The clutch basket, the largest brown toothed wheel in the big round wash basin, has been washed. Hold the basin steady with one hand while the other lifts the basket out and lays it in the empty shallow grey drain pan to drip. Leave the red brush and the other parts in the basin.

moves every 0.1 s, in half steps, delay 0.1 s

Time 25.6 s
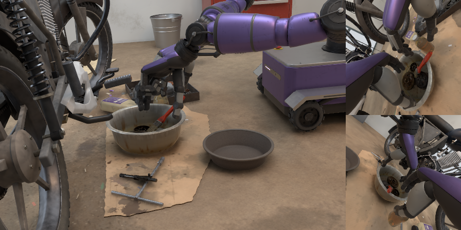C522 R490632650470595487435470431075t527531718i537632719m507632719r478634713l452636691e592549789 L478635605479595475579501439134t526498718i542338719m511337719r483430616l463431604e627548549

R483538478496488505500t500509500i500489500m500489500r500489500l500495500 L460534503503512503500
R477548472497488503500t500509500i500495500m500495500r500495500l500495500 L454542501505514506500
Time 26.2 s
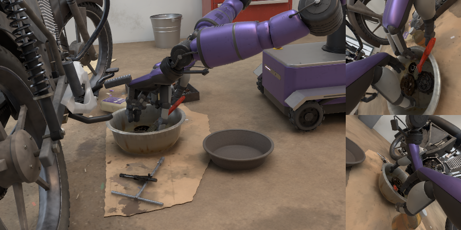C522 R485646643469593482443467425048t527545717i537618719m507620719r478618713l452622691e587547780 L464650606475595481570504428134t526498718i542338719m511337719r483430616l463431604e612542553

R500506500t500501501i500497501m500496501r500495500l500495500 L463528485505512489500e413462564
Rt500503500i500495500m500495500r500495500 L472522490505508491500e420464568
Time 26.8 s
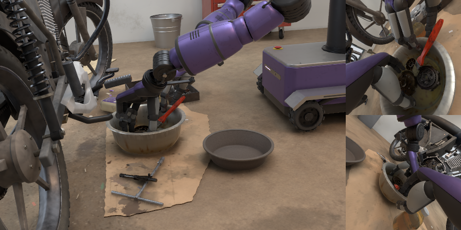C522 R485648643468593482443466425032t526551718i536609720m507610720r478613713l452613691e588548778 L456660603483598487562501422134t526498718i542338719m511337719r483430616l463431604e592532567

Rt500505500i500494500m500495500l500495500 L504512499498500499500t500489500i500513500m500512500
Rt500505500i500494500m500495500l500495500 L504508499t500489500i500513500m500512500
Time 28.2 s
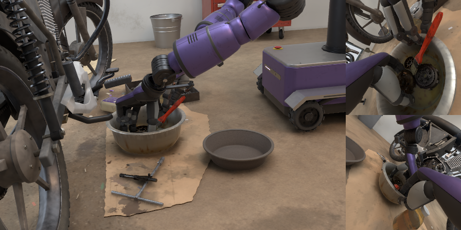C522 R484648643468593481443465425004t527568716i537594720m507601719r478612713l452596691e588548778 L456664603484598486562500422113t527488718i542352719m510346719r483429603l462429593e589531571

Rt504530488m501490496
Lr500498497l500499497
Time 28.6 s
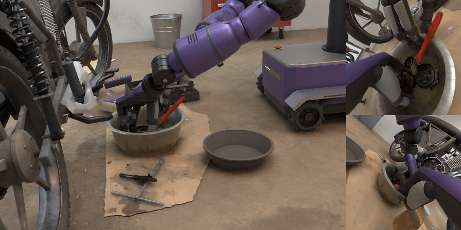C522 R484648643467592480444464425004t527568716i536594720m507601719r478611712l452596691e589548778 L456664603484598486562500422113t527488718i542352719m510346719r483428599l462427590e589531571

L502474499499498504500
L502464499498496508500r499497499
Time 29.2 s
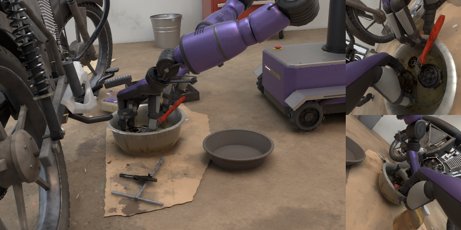C522 R484648643467592480444464425004t527568716i536594720m507601719r478611712l452596691e589548778 L456656601477595479566500425113t528489718i542352719m510346719r482425598l461426589e596534561

L512468501486492519500e534522489
L514472502487492517500e536530506
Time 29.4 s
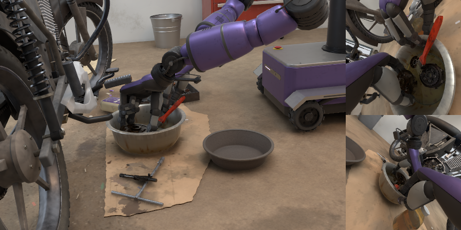C522 R484648643467592480444464425004t527568716i536594720m507601719r478611712l452596691e589548778 L456653600470592474568501427113t528489718i542352719m510346719r482425598l461426589e602536557

L527468502485494516500t499461496e550542513
L536454498481494515500e563546514
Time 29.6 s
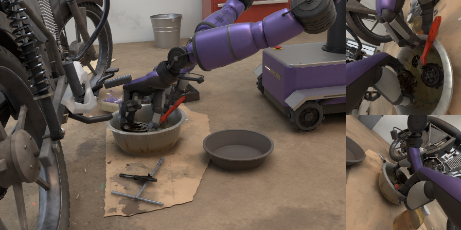C522 R484648643467592480444464425004t527568716i536594720m507601719r478611712l452596691e589548778 L457650600466589469571502429113t528489718i542352719m510346719r482425598l461426589e607540556

L547440495482494511500e563538504
L562432489489496503500e552518478
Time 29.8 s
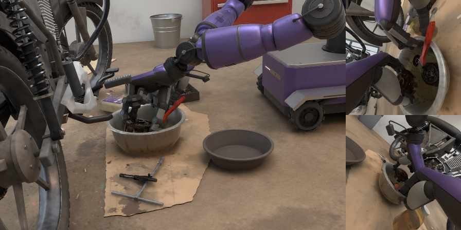C522 R484648643467592480444464425004t527568716i536594719m507601719r478611712l452596691e589548778 L461645599462585463572502431113t528489718i542352719m510346719r482424598l461426589e616545556

L577432485493498494500e541500452
L587438480500502487500e535486435
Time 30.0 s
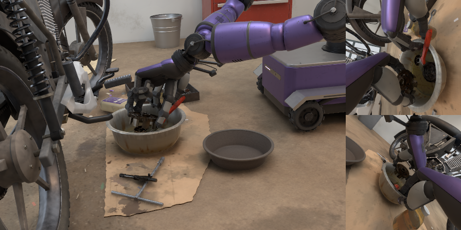C522 R484648643467592480444464425004t527568716i536594719m507601719r478611712l452596691e589548778 L468637597462583460573501432113t527489718i542352719m510346719r482424598l461426589e624548552

L594454477503504484500e534480433
L597466468503504484500
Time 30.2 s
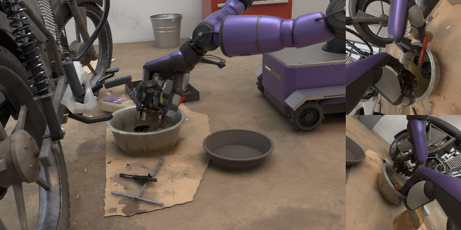C522 R484648643468592480444464425004t527568716i536594720m507601719r478611712l452596691e589548778 L478631596464585461572500431113t528489718i542352719m510346719r482424598l461426589e630547544

L601480467504502485500
L602490463506502485500
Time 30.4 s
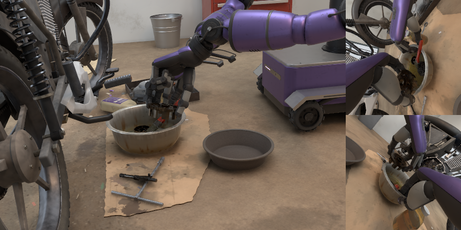C522 R484648643467592480444464425004t527568716i536594719m507601719r478611712l452596691e589548778 L488628592466587463571498430113t527489718i542352719m510346719r482424598l461426589e636544536

L602498463506504485500
L601504461506504485500
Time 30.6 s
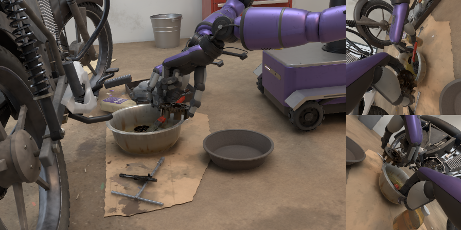C522 R484648643467592480444464425004t527568716i536594719m507601719r478611712l452596691e589548778 L499628589469589467570498429113t527489718i542352719m510346719r482424598l461426589e644541528

L602510463508504486500
L602518463509504484500
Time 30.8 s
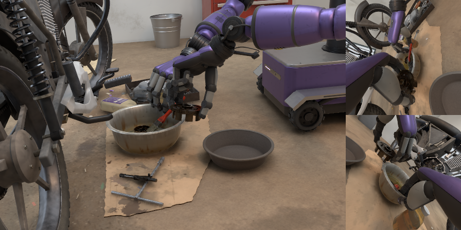C522 R484648643467592480444464425004t527568716i536594719m507601719r478611712l452596691e589548778 L510628585471591470568498427113t527489718i542352719m510346719r482424598l461426589e651537520

L600526465508504486500t499462496
L598532464510504486500
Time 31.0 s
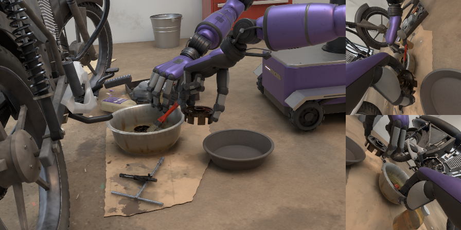C522 R484648643467592480444464425004t527568716i536594719m507601719r478611712l452596691e589548778 L521631582474593474567498426113t527489718i542352719m510346719r482424598l461426589e658533513

L593538467510504486500
Rt503529489r501495499 L580540469507504490500
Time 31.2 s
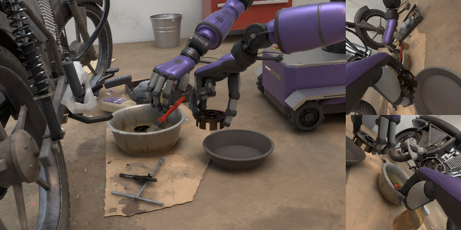C522 R484648643467592480444464425004t527568716i536594719m507601719r478611712l452596691e589548778 L531635579477595479565499424113t527489718i542352719m510346719r482424598l461426589e664528508

L561536476505502491500
L540524485502502492500
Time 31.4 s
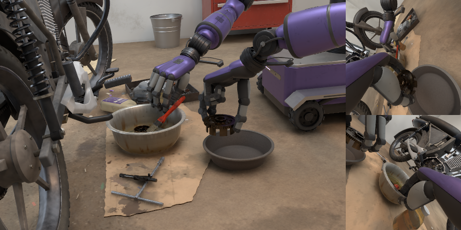C522 R484648643467592480444464425004t527568716i536594719m507601719r478611713l452596691e589548778 L539640576479596482564500423113t527489718i542352719m510346719r482424598l461426589e668523503

L521510492
L509500496499500496500
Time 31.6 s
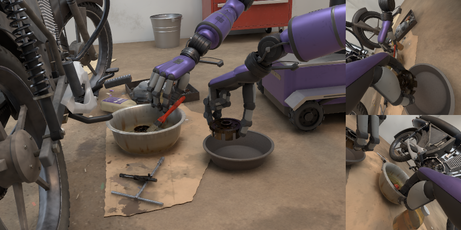C522 R484648643467592480444464425004t527568716i536594719m507601719r479611713l452596691e589549778 L543642575480596483563500423113t527489718i542352719m510346719r482424598l461426589e670521502

hold
hold
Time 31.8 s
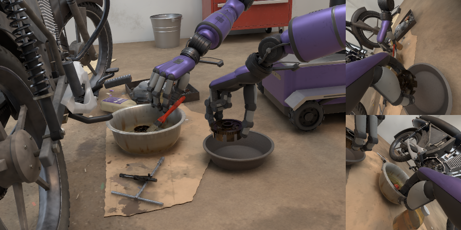C522 R484648643467592480444464425004t527568716i536594719m507601719r479611713l452596691e589548778 L543643575481597483563499423113t526489718i542352719m510346719r482424598l461426589e670521501

hold
hold
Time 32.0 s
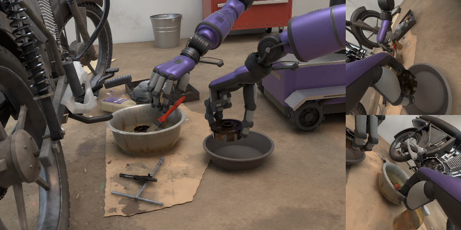C522 R484648643467592480444464425004t527568716i536594719m507601719r479611713l452596691e589548778 L543643575482597483563498423113t526489718i542352719m510346719r482424598l461426589e670521501

hold
L502496501
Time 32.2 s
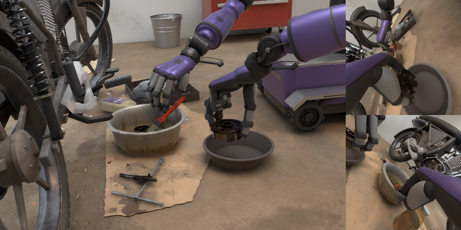C522 R484648643467592480444464425004t527568716i536594719m507601719r479611713l452596691e589548778 L543643575482597483563498423113t526489718i542352719m510346719r482424598l461426589e669521501

hold
hold
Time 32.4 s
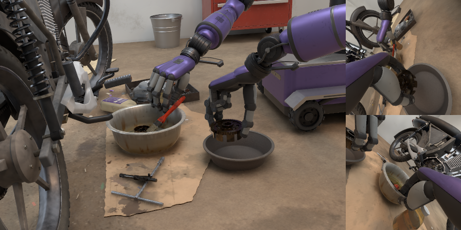C522 R484648643467592480444464425004t527568716i536594719m507601719r479611713l452596691e589548778 L543643575482597483563498423113t526489718i542352719m510346719r482424598l461426589e669521501

hold
L506500500
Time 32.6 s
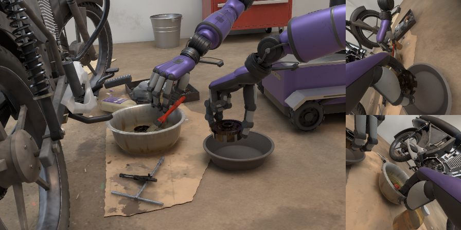C522 R484648643467592480444464425004t527568716i536594719m507601719r479611713l452596691e589549778 L543643575482597483563498423113t526489718i542352719m510346719r482424598l461426589e669521501

L513512498500500500500
L524534495502502499500
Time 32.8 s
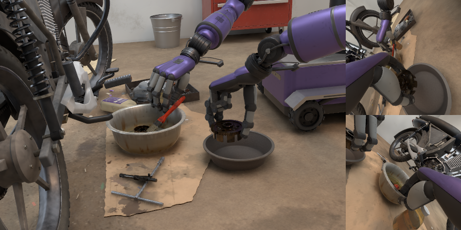C522 R484648643467592480444464425004t527568716i536594719m507601719r479611713l452596691e589548778 L544644574482597483563498423113t526489718i542352719m510346719r482424598l461426589e670521502

L532550491504502499500
L534562489502502499500
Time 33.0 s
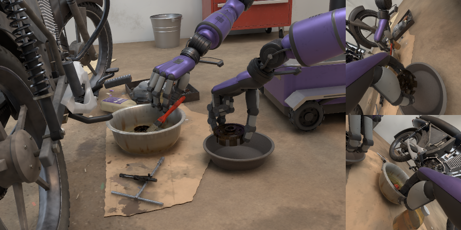C522 R484648643467592480444464425004t527568716i536594719m507601719r479611713l452596691e589548778 L547649574483597484563498422113t526489718i542352719m510346719r482424598l461426589e670521502

L532560491502502499500
L520546495
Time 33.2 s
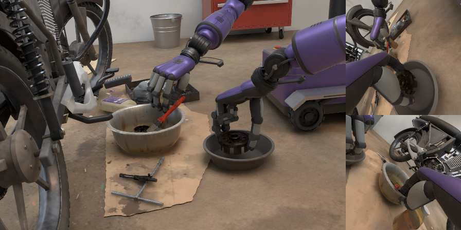C522 R484648643467592480444464425004t527568716i536594719m507601719r479611713l452596691e589548778 L550657573483598486562499422113t526489718i542352719m510346719r482424598l461426589e670522502

L509530496
L502516501
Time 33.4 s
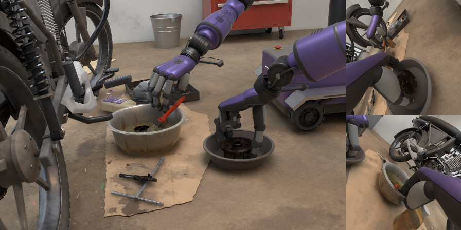C522 R484648643467592480444464425004t527568716i536594719m507601719r479611713l452596691e589549778 L552662572483598486562499421113t526489718i542352719m510346719r482424598l461426589e669523503

L502510501
hold
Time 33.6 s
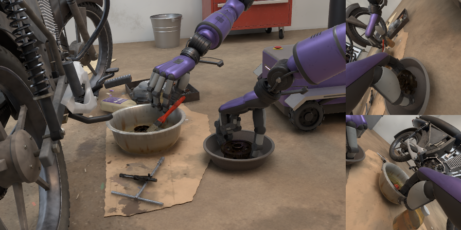C522 R484648643467592480444464425004t527568716i536594719m507601719r479611713l452596691e589548778 L552664572483598486562499421113t526489718i542352719m510346719r482424598l461426589e669524504

L502498501
hold
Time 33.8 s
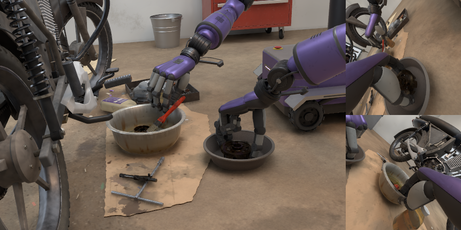C522 R484648643467592480444464425004t527568716i536594719m507601719r479611713l452596691e589548778 L552665572483598486562500422113t526489718i542352719m510346719r482424598l461426589e669524504

hold
Rt502515495i499489496m500495498r500498499 L502502501501500498500t500480500i499509500m500510499
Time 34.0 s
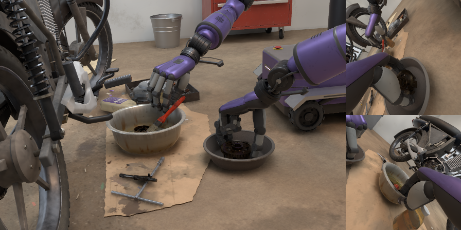C522 R484648643467592480444464425004t527568716i536594719m507601719r479611713l452596691e589548778 L552665572483598486562500422113t526489718i542352719m510346719r482424598l461426589e669524504

Rt501500500i500499500m500499500r500499500 Lt501500500i500501500m500501500
Rt500499500i500502500m500501500r500502500l500502500 Lt500501500i500498500m500499500
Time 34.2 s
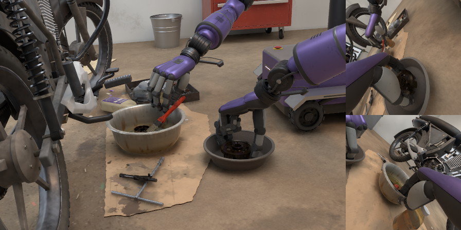C522 R484648643467592480444464425005t526567716i536594720m507601719r479611712l452596691e589548778 L552665572483598486562500422114t526489718i542352719m510346719r482424598l461426589e669524504

Rt500498500i500503500m500503500r500503500l500503500 Lt501502500i500497500m500497500
Rt500498499i500503499m500504499r500504500l500505500 Lt500502500i500496500m500496500
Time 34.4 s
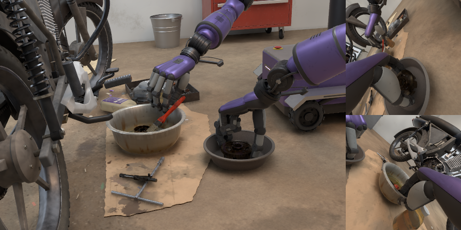C522 R484648643468593481443465425008t527565717i536596720m507603719r479612713l452597691e589548778 L552665572484598486562499422117t526491717i542351719m510345719r482424598l461426589e668524504

Rt500492500i500514501m500508500r500508500l500511500 Lt500507500i500489500m500492500r500501503l500501503
Rt500485501i500521501m500513500r500513500l498518500 Lt500505500m501493500r500500506l501504508
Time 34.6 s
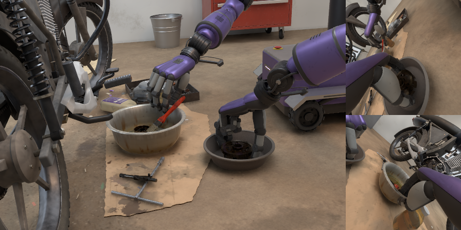C522 R484648643468593481443466425012t526564716i536598719m507605719r478615713l452600691e588548778 L552665572484598486562499422121t526493718i542348719m510343719r482424598l461427589e668524504

Rt500488501i500515500m500509500r500508500l499516500 Lm501493500r500502508l501502506
Rt500493501i500505499m500503500r500502500l500510500 Li499499500m501494500r501506508l502503509
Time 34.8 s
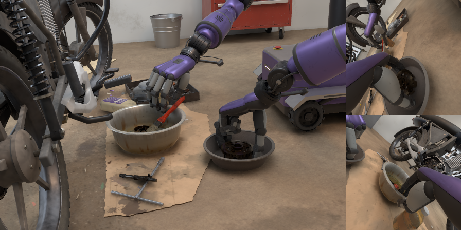C522 R484648643468593481443466425033t526554717i536613721m507614719r478623713l451612691e588548778 L552665572484598486562499422130t526497718i542340719m511341719r482425603l461429594e668524504

Rr500495500 Lt500499500m501493500r500505507l502502507
R502492501t500492500i500506499m500506500r500503500l501508500 L499492504t500507500i500492500m501484499r500502508l501502506
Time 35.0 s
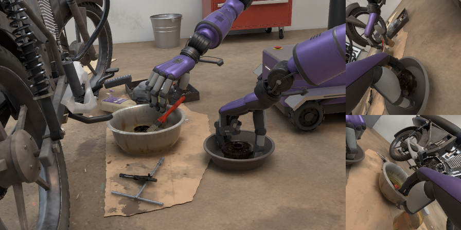C522 R484648643469593482443466425038t526551718i536615720m507615719r478624713l451618691e588548778 L552665572484598486562499422131t526497718i542340719m511340719r483429608l462431599e668524504

R504482501t500484500i500514500m500515500r500513500l500516500 L499480504t500509500i500490500m501480499
R509464505t500483500i500516500m500516500l500516500 L498460506m500480499r500500503l501500502
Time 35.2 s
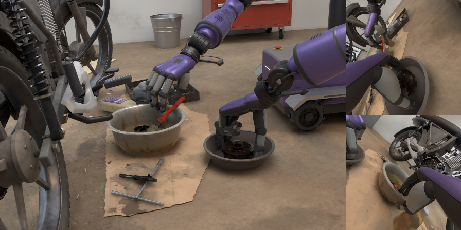C522 R484647643468593482443466425045t526547718i536618719m507618719r478624713l452622691e588548778 L553665572484598486562499422138t526501718i542335719m512336720r483430613l462432602e669524504

R519448512r500506500e488490534 L499434510m500483498r500500502
R534434525501502498500r500499500l500504500e495492555 L501412511m499492499
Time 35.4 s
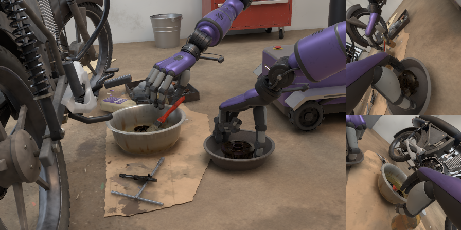C522 R486643644468593481443465426069t526535718i536629719m507630719r478635713l452634691e588548781 L552660572483598487562500422153t526506717i541330719m512322719r483430614l463432603e670522502

R549430539e505496568 L502398507m499503500
R540426528501500498500e495488555 L501394502m499511501
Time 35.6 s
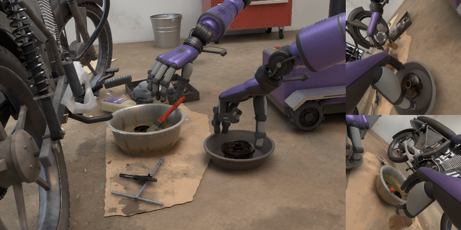C522 R489635648468593482442466426073t526533718i536632719m507631719r478633713l452636691e589548787 L553650573483598486562500422156t526506717i541330719m511318718r483430615l463432604e672519500

R504420499e465472521 L501396496m500511501
R472416473e434458489 L500416494
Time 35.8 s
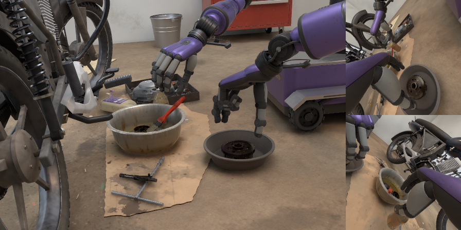C522 R493628651467593482442465427073t526532718i536632719m507631719r479633713l452636691e591548795 L552638573483597486562500422152t526506717i541330719m511325719r483430615l463432604e674514496

R461418464503496497500 L500442494
R468432468 L501468498m500501500
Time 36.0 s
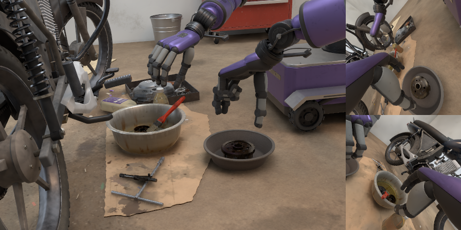C522 R489619647468593482442465427073t526532718i536632719m507631719r478633713l452636691e586545795 L552630573483598486562500422150t526506717i541330719m511329719r483430615l463432604e674509493

R478448477500496500500 L502486501
R488470490 L502496501
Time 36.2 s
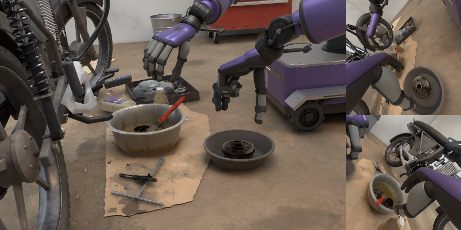C522 R486612644469593483442467425073t526532718i536632719m507632719r478633713l451636691e580540793 L552628572483598486562500422150t526506717i541330719m511329719r483430615l463432604e674507491

hold
hold
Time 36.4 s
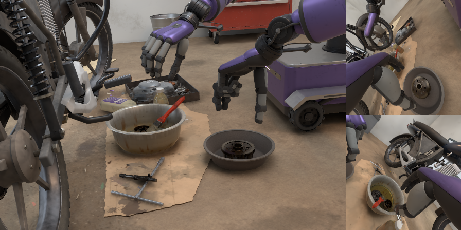C522 R484610643469593482443467425073t526532718i536632719m507632719r478633713l451636691e577538792 L552628572484598486562499422150t526506717i541330719m511330719r483430615l463432604e674506491

hold
hold
